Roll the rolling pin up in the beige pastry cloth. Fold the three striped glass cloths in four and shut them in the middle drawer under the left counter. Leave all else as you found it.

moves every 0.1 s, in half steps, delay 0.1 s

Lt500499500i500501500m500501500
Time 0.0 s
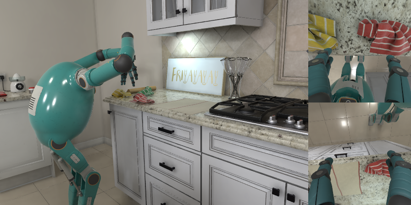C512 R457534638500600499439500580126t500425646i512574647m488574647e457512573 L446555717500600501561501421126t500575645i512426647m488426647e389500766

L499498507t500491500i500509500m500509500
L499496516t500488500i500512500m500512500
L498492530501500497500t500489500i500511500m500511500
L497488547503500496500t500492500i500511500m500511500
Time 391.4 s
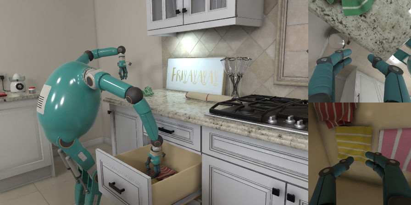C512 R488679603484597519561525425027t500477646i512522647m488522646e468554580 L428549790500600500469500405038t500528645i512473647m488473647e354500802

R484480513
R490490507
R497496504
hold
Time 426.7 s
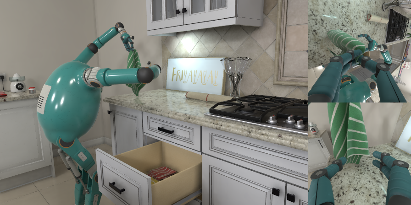C512 R478540725465524590593500536063t500459646i512539647m488540647e483530599 L454492752543581460547442433000t500500643i512497645m488493645e367485790

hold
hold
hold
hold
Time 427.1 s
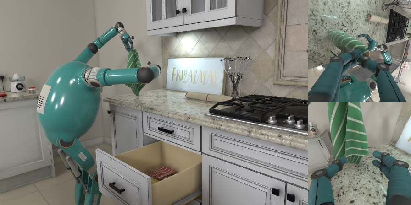C512 R478540725465524590593500536063t500459646i512539647m488540647e483530599 L454492752543581460547442433000t500500643i512497645m488493645e367485790

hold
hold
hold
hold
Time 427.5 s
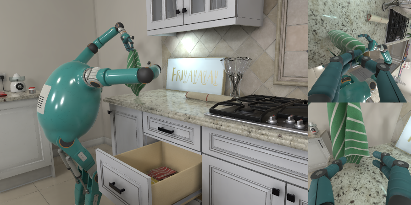C512 R478540725465524590593500536063t500459646i512539647m488540647e483530599 L454492752543581460547442433000t500500643i512497645m488493645e367485790

R491502500500504500500t500503500i500497500m500497500
R479502500500506500500t500504500
R469502501500510500500t500512498i500491499m500491499
R462504502500514500500t500504500i500497500m500497500
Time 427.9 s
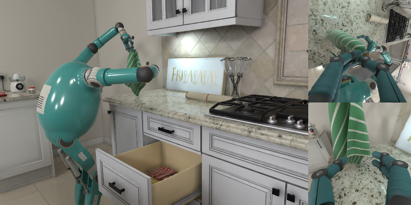C512 R475541725468524592594500533058t500462646i512537647m488537647e483529598 L454492752543581460547442433000t500500643i512497645m488493645e367485790

R461504507500516500500t500499500i500499500m500499500
R463506511499516498500i500502501m500502501
R473506512499512498500i500502500m500502500
R484502508500508500500
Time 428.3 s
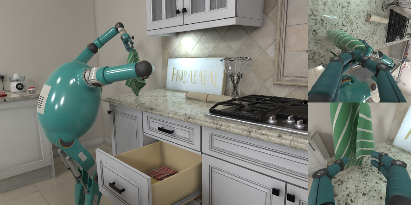C512 R468542726479524595598500522054t500464645i512535647m488535647e481522597 L454492752543581460547442433000t500500643i512497645m488493645e367485790

R487504509498506501500
R485504510498506501500
R484504513500506500500
R485506519500508500500
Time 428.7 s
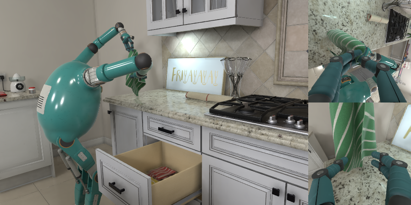C512 R465543729484524596599500516056t500463645i512536647m488536646e481511601 L454492752543581460547442433000t500500643i512497645m488493645e367485790

R488510524499510498500
R491510530497510499500
R494510531498510501500
R497508524500508500500
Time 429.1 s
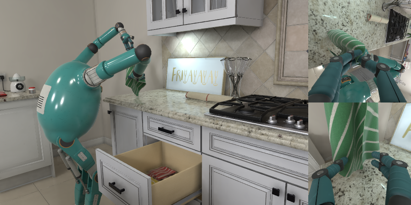C512 R463544735491524597600500509056t500463645i512536646m488536646e481499611 L454492752543581460547442433000t500500643i512497645m488493645e367485790

R498506517499506498500
R500504509
hold
hold
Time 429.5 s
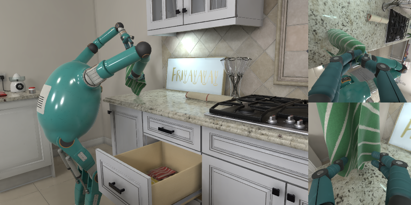C512 R463545738495525597600500505056t500463645i512536646m488536646e481495619 L454492752543581460547442433000t500500643i512497645m488493645e367485790

hold
hold
hold
hold
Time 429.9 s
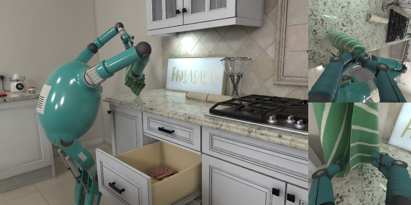C512 R463545738495525597600500506056t500463645i512536646m488536646e481495619 L454492752543581460547442433000t500500643i512497645m488493645e367485790

hold
hold
hold
hold
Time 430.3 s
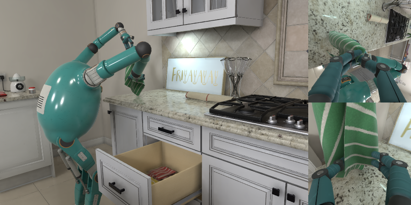C512 R463545738495525597600500506056t500463645i512536646m488536646e481495619 L454492752543581460547442433000t500500643i512497645m488493645e367485790

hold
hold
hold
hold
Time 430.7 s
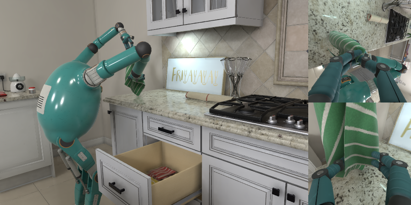C512 R463545738495525597600500506056t500463645i512536646m488536646e481495619 L454492752543581460547442433000t500500643i512497645m488493645e367485790

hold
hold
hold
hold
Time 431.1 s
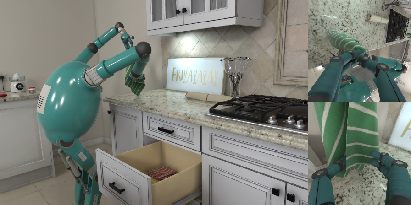C512 R463545738495525597600500506056t500463645i512536646m488536646e481495619 L454492752543581460547442433000t500500643i512497645m488493645e367485790

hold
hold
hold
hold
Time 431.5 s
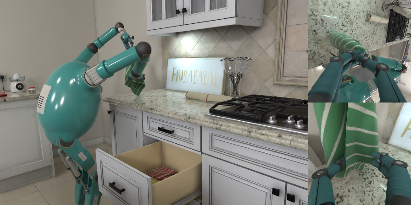C512 R463545738495525597600500506056t500463645i512536646m488536646e481495619 L454492752543581460547442433000t500500643i512497645m488493645e367485790

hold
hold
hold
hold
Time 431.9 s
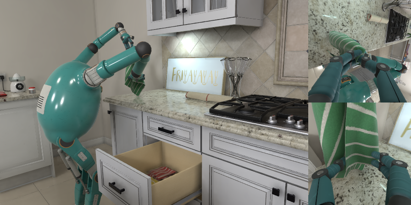C512 R463545738495525597600500506056t500463645i512536646m488536646e481495619 L454492752543581460547442433000t500500643i512497645m488493645e367485790

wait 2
R498500501t500502500i500498500m500498500
R496498500t500505500i500495500m500495500
hold
R498498501t500505500i500495500m500495500
R498498501t500505500i500495500m500495500
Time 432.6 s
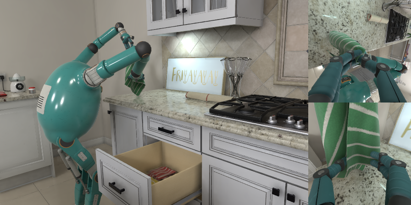C512 R462545738495525597600500506049t500467645i512533647m488533646e481495619 L454492752543581460547442433000t500500643i512497645m488493645e367485790

Rt500505500i500495500m500495500
R497500499t500505500i500495500m500495500
R496498500t500505500i500495500m500495500
Rt500505500i500495500m500495500
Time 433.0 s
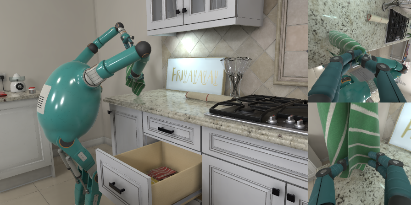C512 R462545738495525597600500506038t500472645i512527647m488527646e481494619 L454492752543581460547442433000t500500643i512497645m488493645e367485790

R498498501t500505500i500495500m500495500
R498498501t500505500i500495500m500495500
Rt500505500i500495500m500495500
R497498499t500505500i500495500m500495500
